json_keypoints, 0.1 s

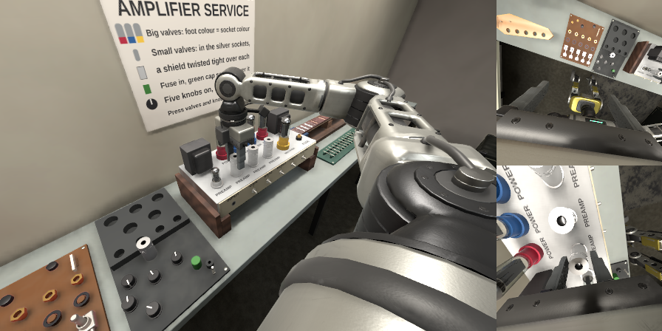R 421 -368 174, 0 0 -100, -99 17 0, 41. L 373 155 578, 0 0 -100, 0 -100 0, 110. Base. Head -48 38. Camera 98 -64 499, 53 -59 -61, -74 -67 0
{"right": {"points": [421.4, -367.3, 293.5, 451.3, -373.0, 173.5, 391.4, -362.5, 173.5]}, "left": {"points": [373.1, 155.2, 697.9, 373.5, 89.9, 578.0, 373.2, 219.9, 577.7]}, "base": [0.0, 0.0, 0.000], "head": [-0.837, 0.661]}

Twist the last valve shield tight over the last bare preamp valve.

{"right": {"points": [421.2, -367.1, 302.5, 451.3, -373.0, 182.6, 391.4, -362.4, 182.5]}, "left": {"points": [373.1, 155.0, 697.9, 373.5, 89.8, 578.0, 373.2, 219.8, 577.7]}, "base": [-0.1, 0.0, 0.000]}
